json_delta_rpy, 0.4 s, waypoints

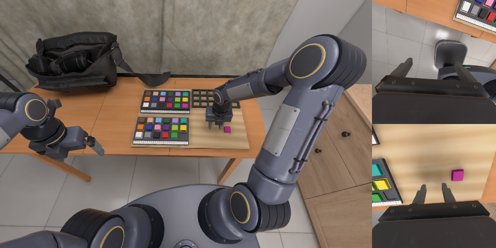R 429 -224 65, 0 1 -100, -20 -98 0, 40. L 288 277 252, 0 0 -100, 0 -100 0, 110. Base. Camera 42 -12 717, 54 -9 -83, -17 -99 0

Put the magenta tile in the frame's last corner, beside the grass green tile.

{"right": {"position": {"x": -1.8, "y": -71.0, "z": -12.1}, "rotation": {"roll": -0.2, "pitch": 0.0, "yaw": 0.0}}, "left": {"position": {"x": 0.0, "y": -0.4, "z": 0.2}}}
